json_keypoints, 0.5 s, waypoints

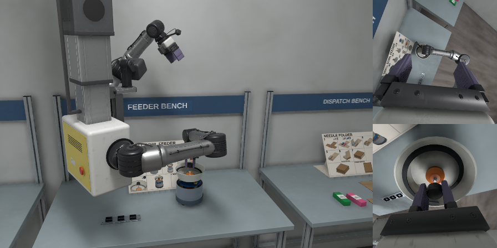R 524 -15 221, 0 0 -100, 77 -64 0, 30. L 470 45 803, 50 -32 -80, -27 -94 20, 94. Base. Camera -470 -1156 922, 62 73 -29, 77 -64 2
{"right": {"points": [524.5, -15.1, 341.3, 504.9, 0.7, 221.4, 543.2, -31.3, 221.3]}, "left": {"points": [409.2, 83.2, 899.6, 454.2, -8.4, 814.6, 484.9, 98.9, 791.6]}, "base": [0.0, 0.0, 0.000]}

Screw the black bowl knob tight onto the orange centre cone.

{"right": {"points": [524.8, -15.7, 328.7, 516.7, -9.4, 208.8, 532.0, -22.3, 208.7]}, "left": {"points": [409.2, 83.3, 899.6, 454.3, -8.4, 814.6, 485.0, 98.9, 791.6]}}
